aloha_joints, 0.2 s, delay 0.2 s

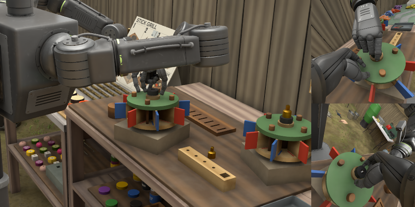R joints 97 33 -103 94 129 -62 -67, 463 -41 173, 0 -1 -100, -42 91 -1, 27, tips 13 12 104, 13 67 105, 5 36 62, -8 33 56, -18 33 50. L joints 105 39 -120 109 103 -24 26, 476 20 157, -28 -31 -91, -75 67 0, 9, tips 13 -24 105, 13 -53 106, 5 -37 63, -8 -34 56, -18 -33 50. Torso joints 713. Base. Camera -557 -1137 705, 64 68 -36, 74 -68 3
[1.830, 0.676, -2.091, 1.896, 1.802, -0.415, 0.456, 0.11, 0.013, -0.024, 0.105, 0.013, -0.053, 0.106, 0.005, -0.037, 0.063, -0.008, -0.034, 0.056, -0.018, -0.033, 0.050, 1.694, 0.580, -1.806, 1.639, 2.252, -1.078, -1.168, 0.33, 0.013, 0.012, 0.104, 0.013, 0.067, 0.105, 0.005, 0.036, 0.062, -0.008, 0.033, 0.056, -0.018, 0.033, 0.050, 0.713, 0.000, 0.000, 0.000]

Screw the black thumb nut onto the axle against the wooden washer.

[1.828, 0.675, -2.093, 1.897, 1.801, -0.414, 0.457, 0.12, 0.012, -0.024, 0.105, 0.013, -0.054, 0.106, 0.005, -0.037, 0.062, -0.008, -0.034, 0.056, -0.018, -0.032, 0.050, 1.664, 0.474, -1.777, 1.485, 2.322, -1.321, -1.508, 0.34, 0.013, 0.012, 0.104, 0.013, 0.067, 0.105, 0.005, 0.036, 0.062, -0.008, 0.033, 0.056, -0.017, 0.033, 0.050, 0.713, 0.000, 0.000, 0.000]
